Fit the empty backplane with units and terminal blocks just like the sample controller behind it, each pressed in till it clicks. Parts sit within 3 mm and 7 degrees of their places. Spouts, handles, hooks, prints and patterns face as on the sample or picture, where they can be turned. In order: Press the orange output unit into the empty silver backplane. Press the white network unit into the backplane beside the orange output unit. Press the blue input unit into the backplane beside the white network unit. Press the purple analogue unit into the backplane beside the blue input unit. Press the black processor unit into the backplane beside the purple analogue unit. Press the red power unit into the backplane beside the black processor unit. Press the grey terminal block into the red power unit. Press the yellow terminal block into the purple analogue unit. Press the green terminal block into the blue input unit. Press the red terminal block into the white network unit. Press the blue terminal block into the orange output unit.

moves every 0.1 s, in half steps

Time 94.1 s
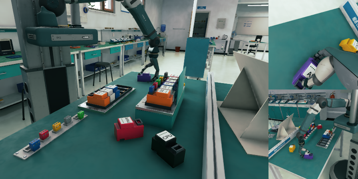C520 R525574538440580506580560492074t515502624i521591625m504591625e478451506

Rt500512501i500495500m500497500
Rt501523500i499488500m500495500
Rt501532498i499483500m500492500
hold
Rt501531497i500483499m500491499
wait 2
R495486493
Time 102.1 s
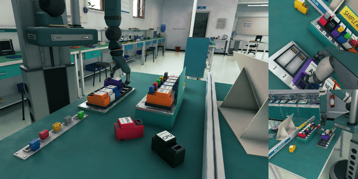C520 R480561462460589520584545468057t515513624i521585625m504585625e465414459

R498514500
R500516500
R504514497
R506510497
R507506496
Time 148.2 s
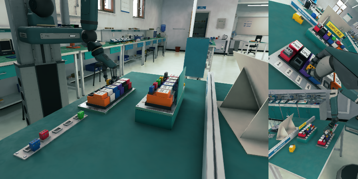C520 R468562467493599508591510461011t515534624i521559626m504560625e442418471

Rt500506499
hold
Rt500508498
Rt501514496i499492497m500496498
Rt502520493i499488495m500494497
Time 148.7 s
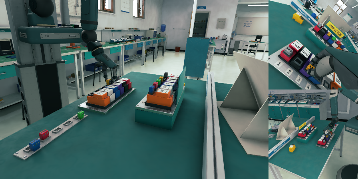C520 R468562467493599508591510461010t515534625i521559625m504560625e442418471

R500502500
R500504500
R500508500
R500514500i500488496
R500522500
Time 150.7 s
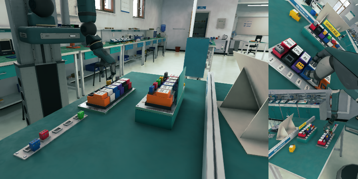C520 R465554456484599505590516460023t515528625i521566625m504566625e434411469

R466490370496496529500
R465498364498496529500
R465502362501494528500
R462508361505494527500
R460518361507494525500
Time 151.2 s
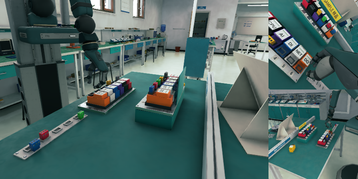C520 R456554423460592504585539464023t515528625i521566625m504566625e426413453

R462536367511494522500
R467552382510494518500
R476560417508496511500
R487558456503498506500
R495538485500498502500
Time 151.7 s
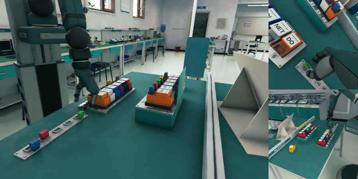C520 R450567401449586509581551470023t515528625i521566625m504566625e425428436

hold
hold
R500500500
R500502500
R500514500500502500500
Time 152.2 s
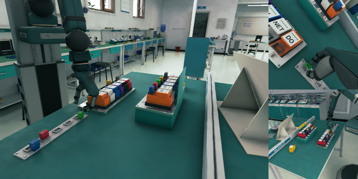C520 R450568401449586509581551471023t515528625i521566625m504566625e426430435

R502526500
R502536500
R500536502
R502528500
R504516499t500506500i500495500m500495500
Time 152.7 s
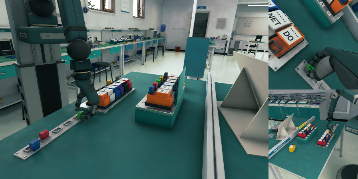C520 R450575401449586509581551470023t515528625i521566625m504566625e428436432

R506508499
R506502499t500506500i500495500m500495500
R506498497t500501500i499500500m500495500
Rm500495500
Rt501507498i500495499m500498499
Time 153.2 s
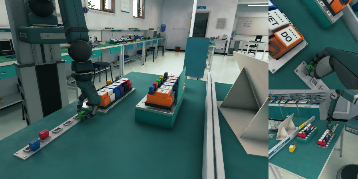C520 R451576401450586509581551470015t515531625i521563626m504560626e428437432

R500500500t501515496i500491498m500498498
Rt501519493i500488496m500496497
Rt501517494m500494497
Ri499488496m501493497
Rm501492497
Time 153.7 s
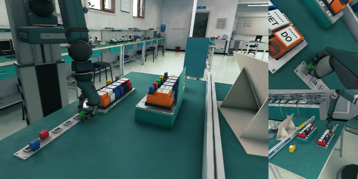C520 R451576401450586509581551470010t515536624i521561625m504561626e428437432

R500496500t502515495
R500474500t502516495i499487496
R501448504500502498500
R504422520497502496500
R508410541495500495500
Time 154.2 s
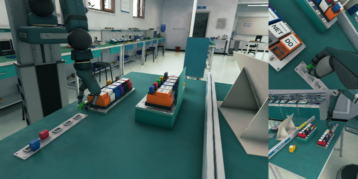C520 R452564403451587508581549469010t515535624i520561626m504560626e426429436

R514420571492502491500
R519442594491502485500
R521468608491502483500
R522484612492502481500
R523496616494504479500
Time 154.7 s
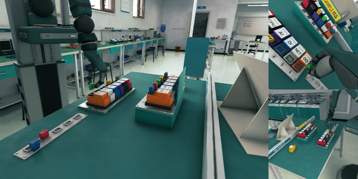C520 R457553427464593502587534464010t515535624i520561626m504560626e425413453

R523502616495502476500
R525508615497502476500
R524512610502500477500
R519522586503500483500
R512526559504500487500
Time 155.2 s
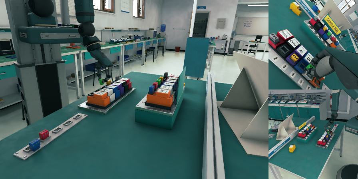C520 R463557452482598501591517463010t515536624i520561626m504560626e433412464

R508520531
hold
hold
hold
R500506502500498502500
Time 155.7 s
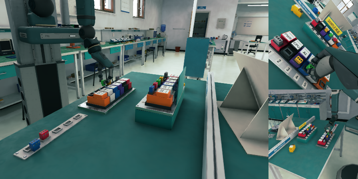C520 R463559455484599502592516463010t515536624i520561626m504560626e436414465

R501512504501496504500
R499514504
R500514502500498500500
R500514500497500494500
R498516498494500489500
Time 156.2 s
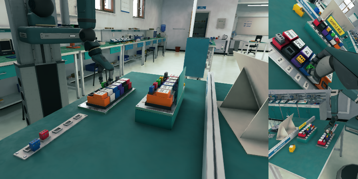C520 R463562455484599500592515464010t515535624i520560626m504560625e438417465

R498522498
R500528500497500494500
R500524498
R498518500t502519493m500496498
hold
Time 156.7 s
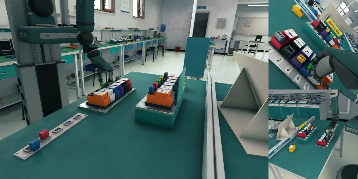C520 R463564455489599498593510464009t515535624i520559625m504558624e441420463

hold
R498510500t502514496i500492497m500497499
R500502500t500505499i500497499m500499500
R500500500t500499500i500501500m500501500
R500496500t500497500i500503500m500503500
R500490500t500495500i500504500m500505500
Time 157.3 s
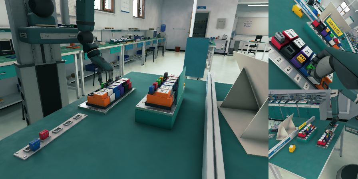C520 R463563455488599498593511464013t515533624i520562626m504561625e440419464

R500482500t500494500i500506500m500506500
R500470500i500504500m500504500
R496464493500500502500
R486466460498502509500
R472472420494504513500i501500500
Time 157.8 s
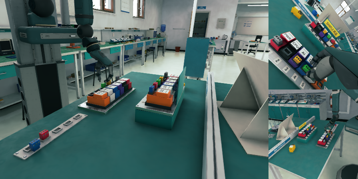C520 R462556452486599498592512464024t515527624i520567626m504566625e434412465

R462482391495506517500
R457490376496506521500
R456496370498504521500
R454498368500504520500
R451500367502504520500
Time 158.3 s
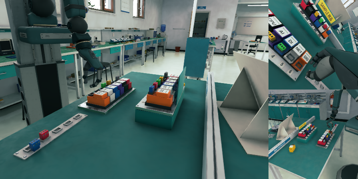C520 R452553423469595496587527459024t515527624i521566626m504566625e422411452

R449502367503504518500
R449504365505504517500
R449508367507504515500
R452512369509502513500
R452520371509502513500
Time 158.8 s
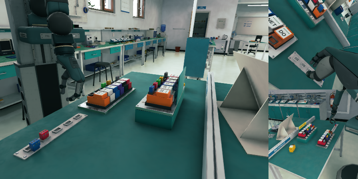C520 R440554390456590503581541458024t515527624i521566626m504566625e414419436

R453534377510502510500
R458548388508502509500
R470556422505500505500
R484554458502500502500
R493534485
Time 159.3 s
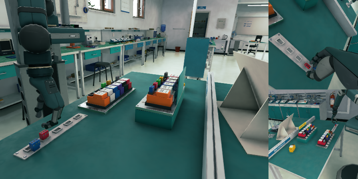C520 R431566367450586510577550461024t515527624i521566626m504566625e411438422

R499514496
hold
R500500500500500500500
hold
R500500500
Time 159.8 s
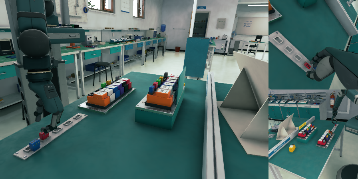C520 R430567366450586510577550461024t515527624i521566626m504566625e411439421

R500502502500498500500
R502514502498492500500
R503526504498484502500
R502534502
R500536502
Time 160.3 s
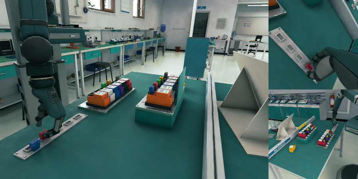C520 R431573367449586506580550466024t515527624i521566626m504566625e412443420

R502528500500498500500
R504518499t501504500i500494500m500496500
R507506496
R506502499t500504500i500494499m500496500
R504500499t500499500i500494499m500496500
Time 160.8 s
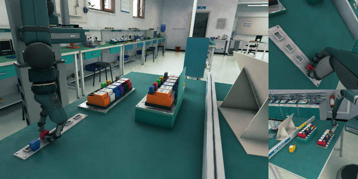C520 R432576366448586505580550467017t515529624i521561625m504562625e413446419

R502500500i500495500m500496500
Ri500501500m500496500
Rm500495500
hold
Rt500501500i499500500m500501500
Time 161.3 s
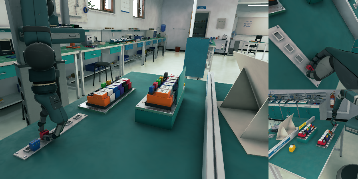C520 R432576366448586505580550467016t515528624i521561625m504557626e413446419

Rt501508499i499495499m500499499
Rt501514496i499491497m500497498
R500496500t502518494i500489496m500494497
R500474500i500489496
R501450506i499488496m501493497
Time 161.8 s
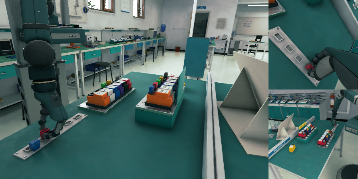C520 R432573366448586505580550467010t515533623i521559625m504557625e413445419

R509428527498500498500t501514496i499488496
R519422553495502495500
R526432580493502493500m500493497
R531452598492500491500
R533470606492500491500
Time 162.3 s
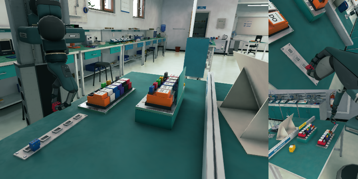C520 R438557384453588500582544464010t515532624i521558625m504557625e414425431

R535482607492500489500
R536490611493502487500
R538494611495500487500
R538496611495500487500
R538500611497500484500
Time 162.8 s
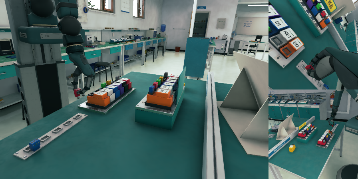C520 R447555411464593494587531461010t515532624i521558625m504557625e419414445

R536500613499500484500
R536502613499498484500
R538504611500498482500
R535508605503498483500
R529514584503498485500
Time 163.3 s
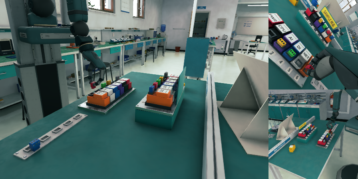C520 R456556438478597494591518462010t515532624i521558625m504557625e428412456

R520518559504498489500
R512514532
R507506513
hold
hold
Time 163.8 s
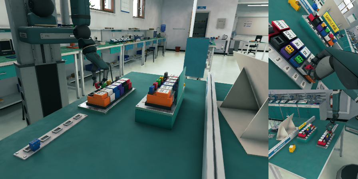C520 R458558444481598495592516463010t515532624i521558625m504557625e432414459

R502502500501496504500
R502502500502492508500
R504504499502490508500
R504502499502492508500
R502504500
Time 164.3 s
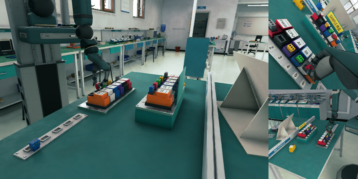C520 R459559444476597494592522469010t515532624i521558625m504557625e433415459

R500506500500498502500
R500510500
R500512500500500498500
R500514500496500493500
R498516502494500489500
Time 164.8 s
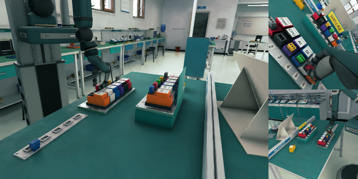C520 R459562443478597492593518468010t514532624i521557625m504557625e434417458

R498522502494498491500
R500528502t503516495
R500528500
hold
hold
Rt502522493i499491496
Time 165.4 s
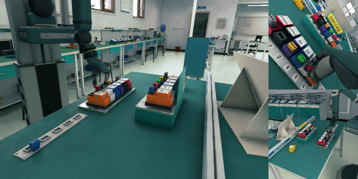C520 R459563443481598490594515469009t515530624i521555624m504554623e436419457

Rt503528489i499487494m500494498
R496524501t503529489i499486494
R496528501
R498526500
hold
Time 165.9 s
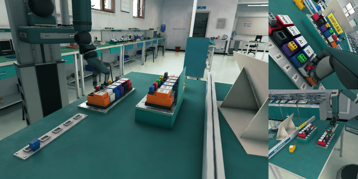C520 R460564443482598489594514469008t515530624i520554623m504553623e437420457

hold
R496512501t502515495i500493497m500497499
R496502503t500501500i500500501m500501500
R498500500t500497500i500502500m500502500
R498498500t500496500i500503500m500504500
